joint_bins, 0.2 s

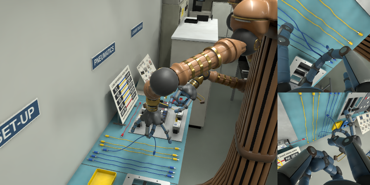R joints -2 -36 -23 140 9 -64 -30, 386 45 285, 52 52 -67, 47 47 74, 0, tips 0 23 142, 30 0 179, 0 -22 106, -30 0 179. L joints 51 80 -131 118 -121 61 -21, 487 225 178, 1 0 -100, -17 -99 0, 0, tips 0 7 163, 117 0 176, 0 -8 162, -118 0 176. Torso joints 655. Base. Camera 252 1447 1071, 22 -87 -44, -97 -26 2

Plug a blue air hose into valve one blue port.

122 138 123 111 115 140 146 0 128 128 128 128 128 128 128 128 128 128 128 128 129 142 140 137 145 133 120 0 128 128 128 128 128 128 128 128 128 128 128 128 128 128 128 128
